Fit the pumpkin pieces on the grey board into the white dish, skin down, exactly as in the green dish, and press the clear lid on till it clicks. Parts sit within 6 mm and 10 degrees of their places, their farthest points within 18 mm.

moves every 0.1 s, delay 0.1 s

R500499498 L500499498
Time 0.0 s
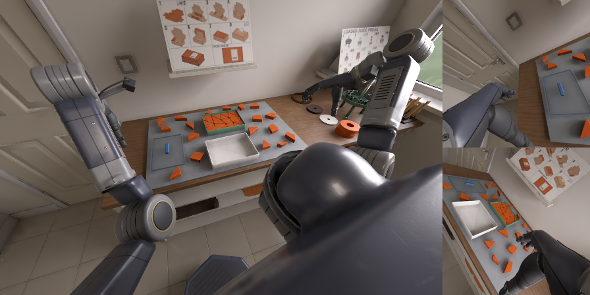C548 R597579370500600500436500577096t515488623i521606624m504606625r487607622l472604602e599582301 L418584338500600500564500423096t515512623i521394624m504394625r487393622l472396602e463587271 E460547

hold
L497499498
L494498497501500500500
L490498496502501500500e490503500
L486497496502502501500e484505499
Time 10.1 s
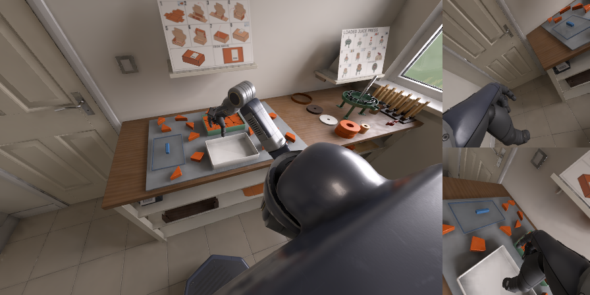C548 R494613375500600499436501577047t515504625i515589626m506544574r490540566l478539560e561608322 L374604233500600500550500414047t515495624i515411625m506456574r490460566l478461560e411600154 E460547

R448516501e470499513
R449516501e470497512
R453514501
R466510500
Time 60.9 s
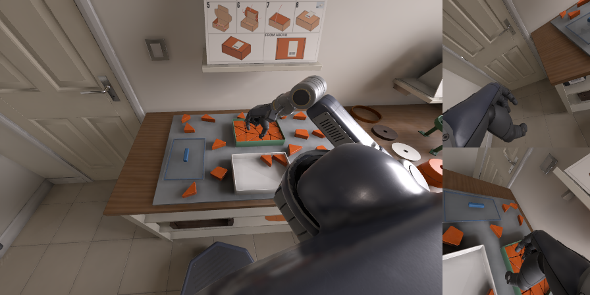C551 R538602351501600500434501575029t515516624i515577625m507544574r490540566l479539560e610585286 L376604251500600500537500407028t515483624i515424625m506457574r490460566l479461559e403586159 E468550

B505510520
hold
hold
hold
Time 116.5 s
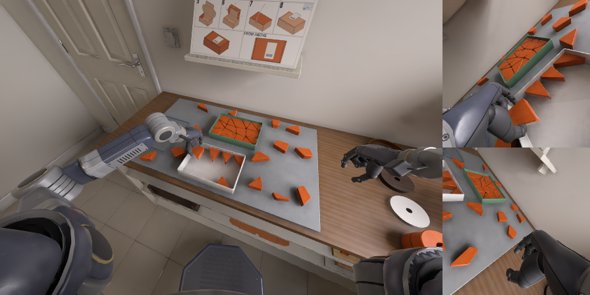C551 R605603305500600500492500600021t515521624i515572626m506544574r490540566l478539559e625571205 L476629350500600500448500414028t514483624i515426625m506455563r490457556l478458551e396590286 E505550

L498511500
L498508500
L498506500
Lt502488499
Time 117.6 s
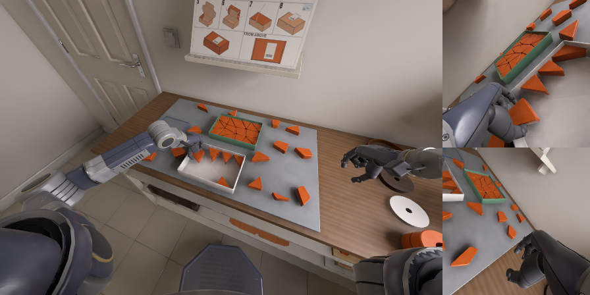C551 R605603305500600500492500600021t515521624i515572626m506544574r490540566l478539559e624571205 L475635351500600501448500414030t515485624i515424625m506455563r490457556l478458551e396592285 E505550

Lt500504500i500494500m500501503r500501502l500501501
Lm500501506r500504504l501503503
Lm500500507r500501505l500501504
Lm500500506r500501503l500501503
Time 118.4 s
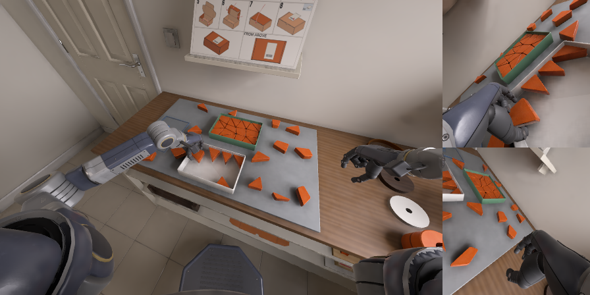C551 R605603305500600500492500600021t515521624i515572626m506544574r490540566l478539559e624571205 L475634350502600504449504414038t515489624i515418625m506456573r490460565l479461559e396593282 E505550

L499496494513500492500
L499496493515500491500
L499496493516500491500
L500496496514500492500
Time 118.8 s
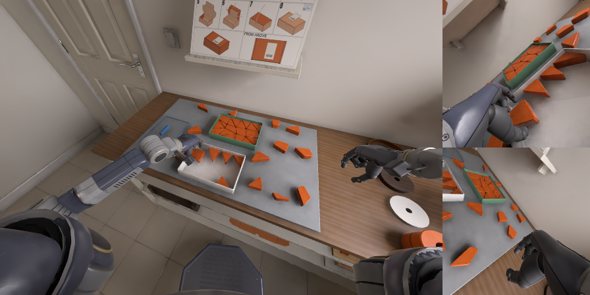C551 R605603305500600500492500600021t515521624i515572626m506544574r490540566l478539559e625571205 L476633349515596525451529418038t515489624i515417625m506456574r490460566l479461559e394604267 E505550

L502496500511501493500
L503498505507501496500
L504499510
L505500513
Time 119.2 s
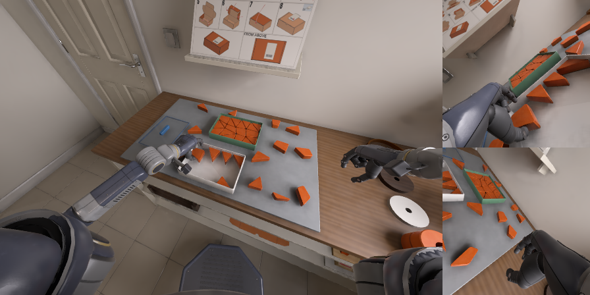C551 R605603305500600500492500600021t515521624i515572626m506544574r490540566l478539559e625571206 L477631352521591535452541422038t515490624i515417625m506456574r490460566l479461559e396608262 E505550

L505500512
L504499509
L502499505
L501499502
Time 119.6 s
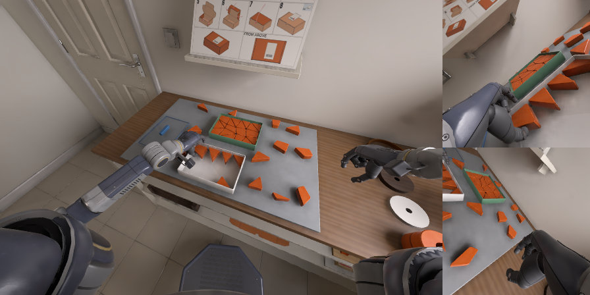C551 R605603305500600500492500600021t515521624i515572626m506544574r490540566l478539559e624571205 L479632356521592534452540422038t515490624i515417625m506456574r490460566l479461559e397608267 E505550

L500499500
L499498499
L499496497e497497500
L498489495e496495500
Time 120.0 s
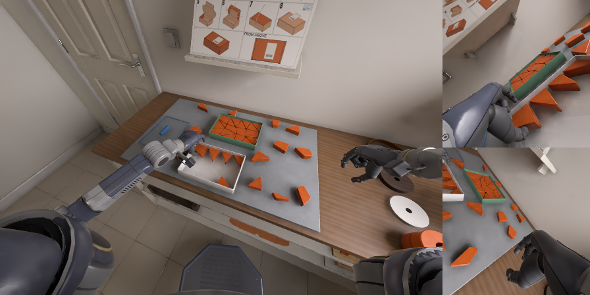C551 R605603305500600500492500600021t515521624i515572626m506544574r490540566l478539559e625571205 L479631356521591535452541422038t515490624i515417625m506456574r490460566l479461559e397607267 E505550

L497481494e494492502
L497478494e493490504
L498480494e494491503
L498486496e496494502
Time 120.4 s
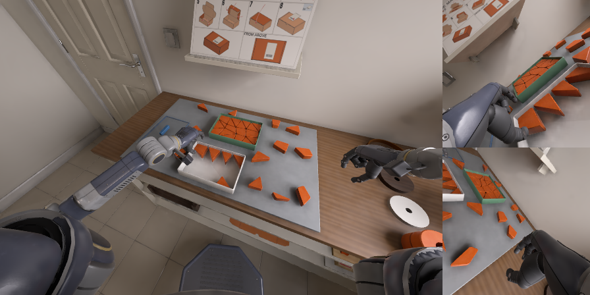C551 R605603305500600500492500600021t515521624i515572626m506544574r490540566l478539559e625571205 L478622354521591535452541422038t515490624i515417625m506456574r490460566l479461559e395604268 E505550

Le498497501
hold
hold
hold
L500499499
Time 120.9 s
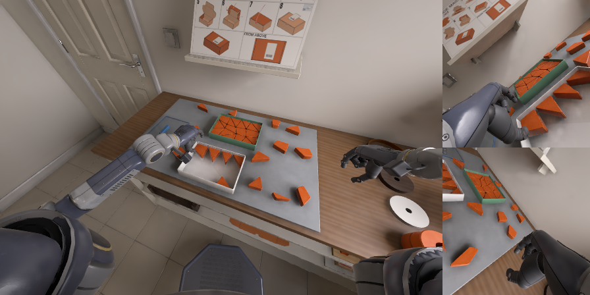C551 R605603305500600500492500600021t515521624i515572626m506544574r490540566l478539559e625571205 L478621353521591535452540422038t515490624i515417625m506456574r490460566l479461559e394603268 E505550

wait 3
L502500497500502500500t500507500i499492500
L506500495499505500500
L511499492498511501500i500494500
L515499490498515502500t500503500
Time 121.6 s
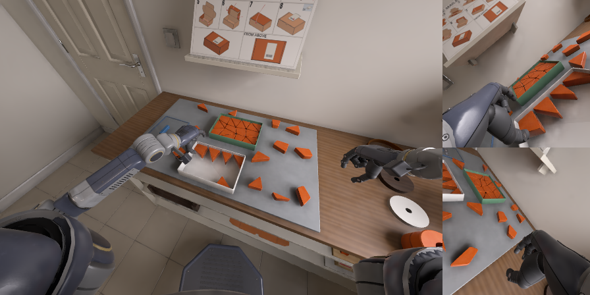C551 R605603305500600500492500600021t515521624i515572626m506544574r490540566l478539559e625571205 L480621352523592532448540424047t515495625i515410625m506456574r490460566l479461559e394602269 E505550

L517499488498517502500e490469518
L518500487497517502500
L518499487497518503500
L519499487498518503500
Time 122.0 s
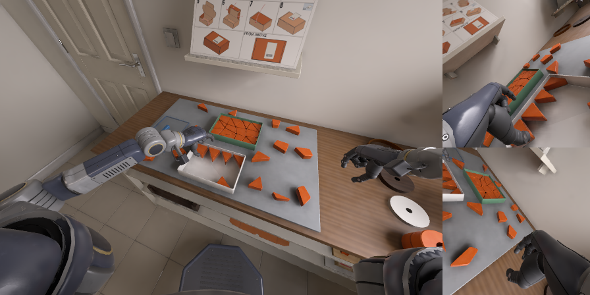C551 R605603305500600500492500600021t515521624i515572626m506544574r490540566l478539559e625571205 L489621346526594521426534441049t515497625i515410626m506456574r490460566l479461559e390586279 E505550

L519499487498518502500
L519499487498518503500
L519499487498518503500
L519500487498518503500
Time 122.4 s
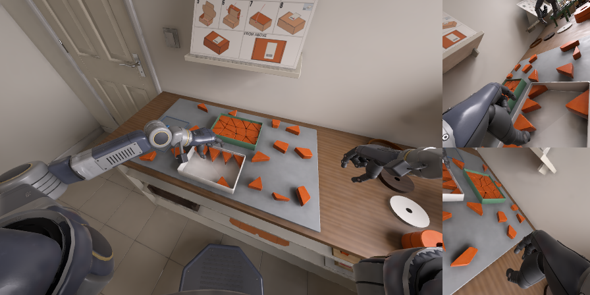C551 R605603305500600500492500600021t515521624i515572626m506544574r490540566l478539559e625571205 L498621340526596511412528463049t515497625i515410626m506456574r490460566l479461559e394582287 E505550

L519499487499518503500
L520499487499518504500e517497521
L520499487499518504500e518496521
L519500486500518504500e520498520
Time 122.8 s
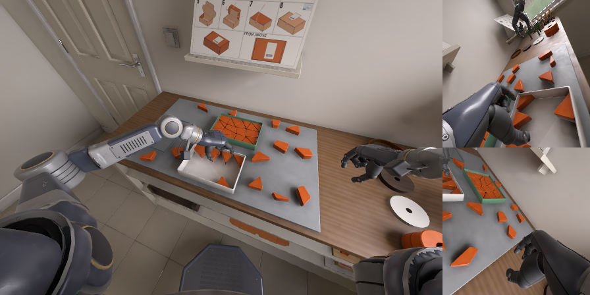C551 R605603305500600500492500600021t515521624i515572626m506544574r490540566l478539559e624571205 L506621334522597503403523488049t515497625i515410626m506456574r490460566l479461559e401581296 E505550

L519500486500518504500e521500519
L519499487500518503500e523497520
L519499487500518503500
L519499487501517504500
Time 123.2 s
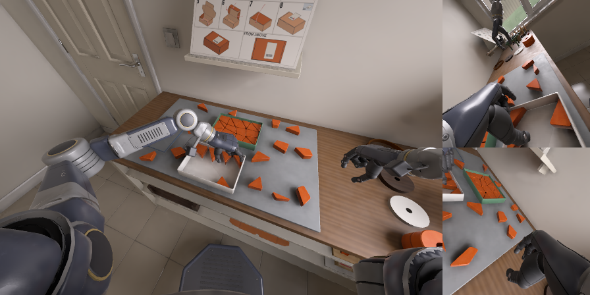C551 R605603305500600500492500600021t515521624i515572626m506544574r490540566l478539559e624571205 L514621329518598498402518512049t515497625i515410626m506456574r490460566l479461559e408581302 E505550

L519500486501517504500
L519500486501518504500
L519499486501518503500
L520499486501518503500e531493514
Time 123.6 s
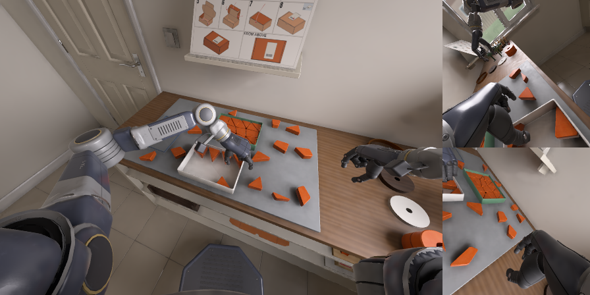C551 R605603305500600500492500600021t515521624i515572626m506544574r490540566l478539559e624571205 L522621323511599496408512538049t515497625i515410626m506456574r490460566l479461559e421579310 E505550

L519500487502517503500e532491513
L519500486503517503500
L519501486503518503500
L519503486502518503500
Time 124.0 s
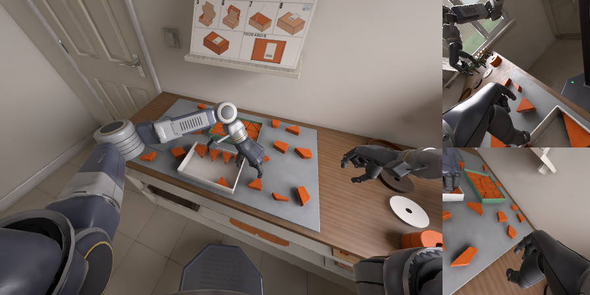C551 R605603305500600500492500600021t515521624i515572626m506544574r490540566l478539559e624571205 L532622317504600497424505564049t515497625i515410626m506456574r490460566l479461559e438576316 E505550

L518507486502517503500
L516509487503515502500
L512508490502512501500
L507506493501508501500e517497501
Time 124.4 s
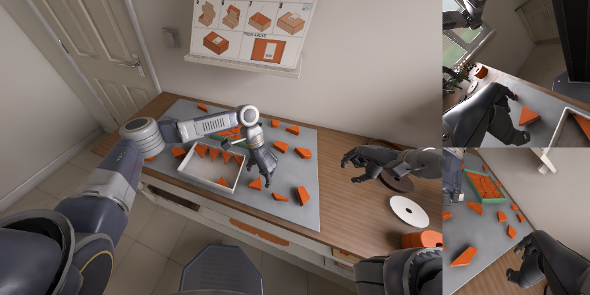C551 R605603305500600500492500600021t515521624i515572626m506544574r490540566l478539559e624571205 L539625312500600500440501580049t515497625i515410626m506456574r490460566l479461559e451576317 E505550

hold
L500500499
hold
hold
hold
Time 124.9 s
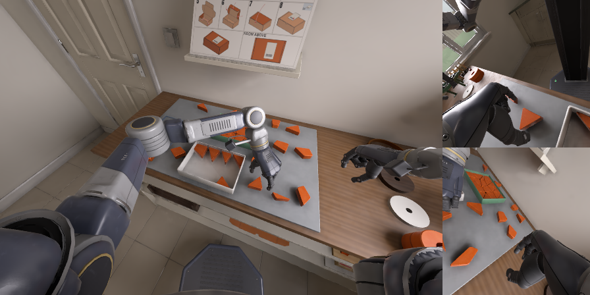C551 R605603305500600500492500600021t515521624i515572626m506544574r490540566l478539559e624571205 L540626311500600500443500582049t515497625i515410626m506456574r490460566l479461559e453575317 E505550

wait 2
L499506499t500496500i500505500
L499513499
L499518498t500496500
L499519498t500496500i500505500
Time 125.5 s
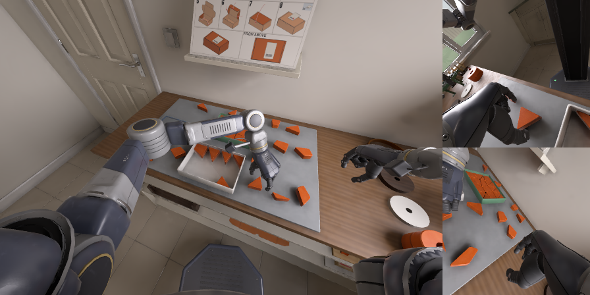C551 R605603305500600500492500600021t515521624i515572626m506544574r490540566l478539559e624571205 L540630311500600500443500582044t515494625i515414626m506456574r490460566l479461559e453576317 E505550

L498516499t500496500i500505500
L498509499i500505500
L499504499t500497500i500505500
Lt500496500i500505500
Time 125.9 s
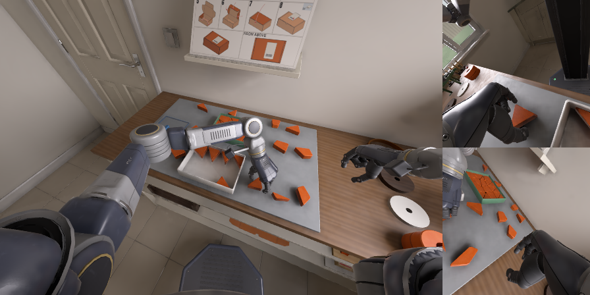C551 R605603305500600500492500600021t515521624i515572626m506544574r490540566l478539559e624571205 L540635311500600500443500582037t515490625i515420626m506456574r490460566l479461559e454580316 E505550

Li500505500
Lt501496500i500505500
Lt501496500i500505500
Lt500496500i500505500
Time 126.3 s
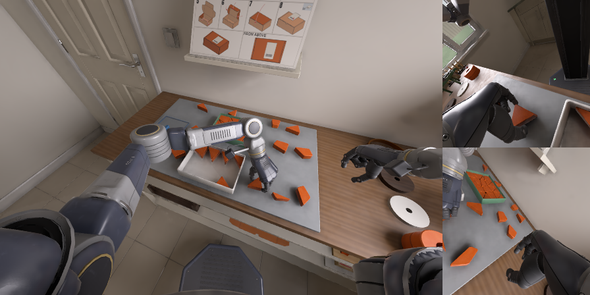C551 R605603305500600500492500600021t515521624i515572626m506544574r490540566l478539559e624571205 L540636311500600500443500582030t515486625i515426626m506456574r490460566l479461559e454580316 E505550

Lt500496500i500505500
Lt500495500i500501500
Lt500496499i500504499
Lt500492499i501509498m500500498r500500498l500499498
Lt500489498i501513497m500500497r500500497l500500497
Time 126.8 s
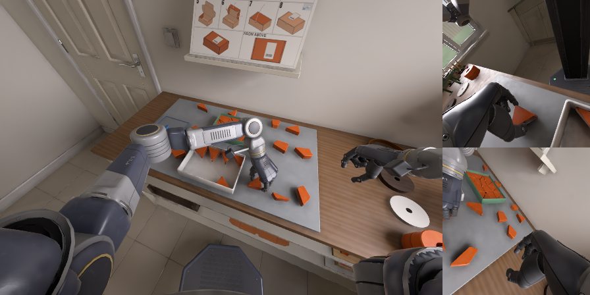C551 R605603305500600500492500600021t515521624i515572626m506544574r490540566l478539559e624571205 L540636311500600500443500582025t515483624i515429625m506456573r490460566l479461559e454580316 E505550

L499498499m500500497
L499494499t501488498i501512497m500500497r500500497l501500497
L499488499m500500497r500500497e499491502
L499479499m500500497l501499498
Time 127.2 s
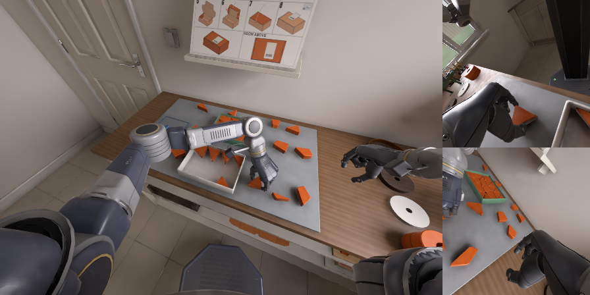C551 R605603305500600500492500600021t515521624i515572626m506544574r490540566l478539559e624571205 L540633311500600500443500582025t515483624i515430625m507456569r490460561l479461555e453579316 E505550

L499471499m500500497r500500497l500500498
L499472499
L499479499m500500497r500499497l500500498
L498489499
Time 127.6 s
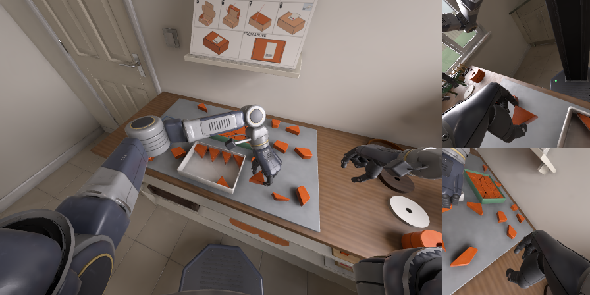C551 R605603305500600500492500600021t515521624i515572626m506544574r490540566l478539559e624571205 L540623311500600500443500582025t515483624i515430625m507456566r491460559l479461553e453575317 E505550

L499496499i502512498m500500497l500499499
L499499499m500499498r499499498l500499499
hold
hold
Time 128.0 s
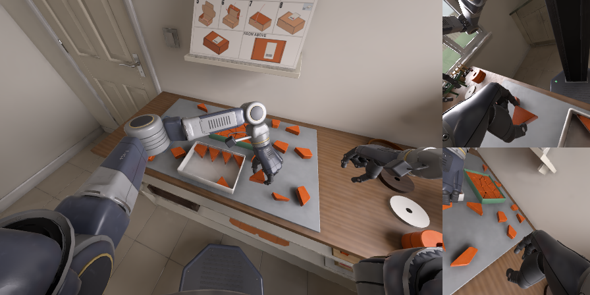C551 R605603305500600500492500600021t515521624i515572626m506544574r490540566l478539559e624571205 L540622311500600500443500582025t515482624i515430626m507455563r490458556l479459551e453573317 E505550

L497499500500497500500r500498499l500499499
L495499501500494500500e490498500
L492498503500489499500e483498500
L489498505500485500500e477498499
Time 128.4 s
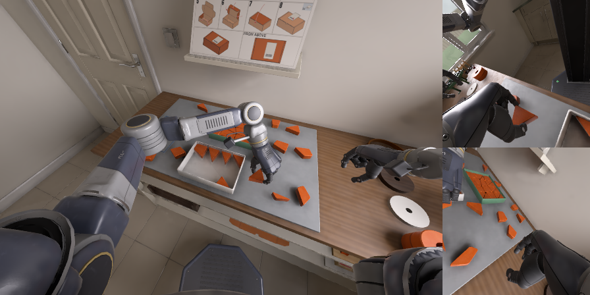C551 R605603305500600500492500600021t515521624i515572626m506544574r490540566l478539559e624571205 L539621311500600500437500578025t515482624i515430626m507455563r490457556l478458551e451573318 E505550

L487499505500483500500
L487498505500482500500
L487499506500481500500
L488499506500481500500
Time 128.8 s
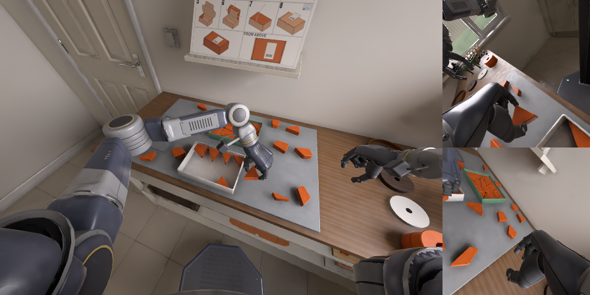C551 R605603305500600500492500600021t515521624i515572626m506544574r490540566l478539559e624571205 L533621315500600500417500556025t515482624i515430626m507455563r490457556l478458551e438573316 E505550

L488499505500482500500e476496495
L487499506501482500500e477493495
L487500506501481500500e477494494
L487500506500481500500e479493494
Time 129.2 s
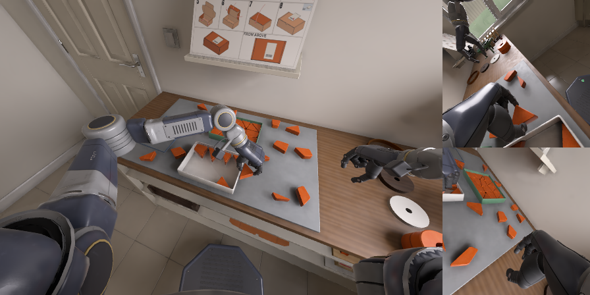C551 R605603305500600500492500600021t515521624i515572626m506544574r490540566l478539559e624571205 L529621318500600500406500534025t515482624i515430626m507455563r490457556l478458551e430571315 E505550

L487499506500482500500e481492494
L487499505500482500500e483492494
L487499505500481500500e484490494
L487499506500481500500e485490494
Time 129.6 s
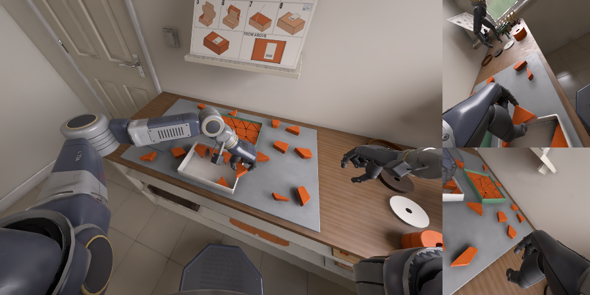C551 R605603305500600500492500600021t515521624i515572626m506544574r490540566l478539559e624571205 L523621321500600500400500502025t515482624i515430626m507455563r490457556l478458551e420567312 E505550

L487500506500482500500e486491494
L487500506500482500500e487490494
L487500506500481500500e490489495
L488500505500481500500e492489497
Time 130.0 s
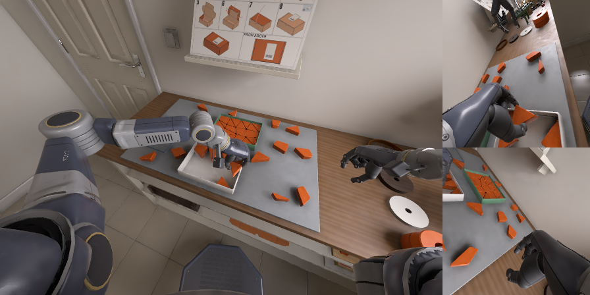C551 R605604305500600500492500600021t515521624i515572626m506544574r490540566l478539559e624572205 L518622324500600500403500474025t515482624i515430626m507455563r490457556l478458551e415563309 E505550

L488501505500482500500
L489500505501484500500
L491500504501487500500
L494500502500492500500
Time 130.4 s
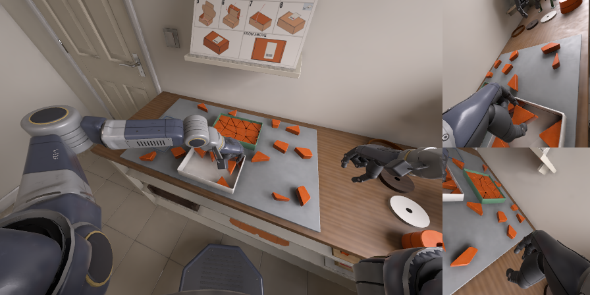C551 R605603305500600500492500600021t515521624i515572626m506544574r490540566l478539559e624571205 L513621327500600501412500452025t515482624i515430626m507455563r490457556l478458551e412560308 E505550

L497500500500496500500
hold
hold
hold
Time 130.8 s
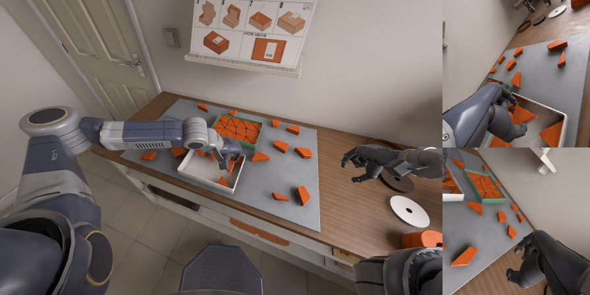C551 R605603305500600500492500600021t515521624i515572626m506544574r490540566l478539559e624571205 L513621327500600501414500449025t515482624i515430626m507455563r490457556l478458551e412560308 E505550

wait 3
L499504499
L499509499499499500500
L499513499
L499515500500499500500
